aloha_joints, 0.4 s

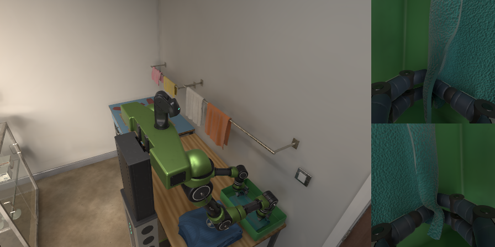R joints 6 21 73 3 -104 -7, 645 -252 52, 50 8 -86, 86 -1 50, 0, tips 0 -6 141, 12 10 145, -12 10 145. L joints -25 31 56 7 -95 22, 649 -40 52, 50 -9 -86, -86 1 -51, 1, tips 0 6 141, 12 -13 146, -12 -12 145. Torso joints 672. Base. Camera -287 -760 1349, 43 73 -54, 87 -49 3
[-0.437, 0.546, 0.983, 0.129, -1.652, 0.379, 0.01, 0.000, 0.006, 0.141, 0.012, -0.013, 0.146, -0.012, -0.012, 0.145, 0.096, 0.363, 1.272, 0.054, -1.808, -0.125, 0.00, 0.000, -0.006, 0.141, 0.012, 0.010, 0.145, -0.012, 0.010, 0.145, 0.672, 0.000, 0.000, 0.000]

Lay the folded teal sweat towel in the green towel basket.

[-0.426, 0.604, 0.857, 0.136, -1.604, 0.359, 0.00, 0.000, -0.018, 0.126, 0.012, 0.011, 0.133, -0.012, 0.011, 0.134, 0.094, 0.410, 1.176, 0.052, -1.777, -0.124, 0.00, 0.000, 0.017, 0.126, 0.012, -0.013, 0.133, -0.012, -0.013, 0.133, 0.672, 0.000, 0.000, 0.000]
